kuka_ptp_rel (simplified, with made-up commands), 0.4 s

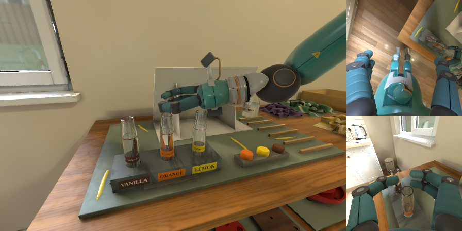R joints 18 102 -50 135 -77 -30 -118, 410 -269 204, 81 55 -21, 56 -83 -1, 21, tips 0 -19 129, 12 18 131, -12 18 131. L joints 122 32 -67 71 -69 107 -19, 439 -22 429, 1 0 -100, 0 -100 0, 126, tips 0 75 145, 12 -74 147, -12 -74 147. Torso joints 480. Base. Head -46 21. Camera 173 -67 293, 65 -67 -36, -72 -70 0

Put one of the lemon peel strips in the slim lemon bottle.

R: PTP_REL {A1 -0.52, A2 2.30, A3 0.09, A4 0.49, A5 -1.20, A6 -0.31, A7 1.25}
R: GRIP(30.9)
R: SET_thumb({thumb_x 0.0, thumb_y -7.1, thumb_z 0.5})
R: SET_index({index_x 0.0, index_y 8.1, index_z -0.1})
R: SET_middle({middle_x 0.0, middle_y 7.3, middle_z 0.3})
L: PTP_REL {A1 -0.01, A2 0.05, A3 0.02, A4 0.08, A5 0.01, A6 -0.01, A7 0.04}
